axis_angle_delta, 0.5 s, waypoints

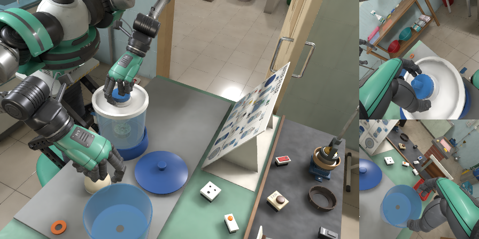R 522 -454 267, -1 0 -100, 97 26 -1, 66, tips 15 6 124, 24 87 125, 7 87 125, -10 40 66, -22 39 59. L 383 -156 231, 0 2 -100, 20 98 2, 65, tips 15 -7 124, 24 -87 126, 6 -87 125, -10 -40 66, -22 -39 60. Base. Camera 812 -761 800, -26 70 -67, 90 42 9

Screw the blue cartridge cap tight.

right position: 0.0 -0.1 0.0; rotation: -1.00 0.04 0.04 0.5; gripper: 6.6; thumb: -0.1 0.0 0.0; index: 0.0 0.0 0.0; middle: 0.0 0.0 0.0; ring: 0.0 0.0 0.0; little: 0.0 0.0 0.0
left position: -0.1 0.0 0.1; rotation: -0.01 0.00 1.00 57.4; gripper: 6.6; thumb: 0.0 0.0 0.0; index: 0.0 0.1 0.0; middle: 0.0 -0.1 0.0; ring: 0.0 0.0 0.0; little: 0.1 -0.1 -0.1
base: 0.0 0.0 0.0
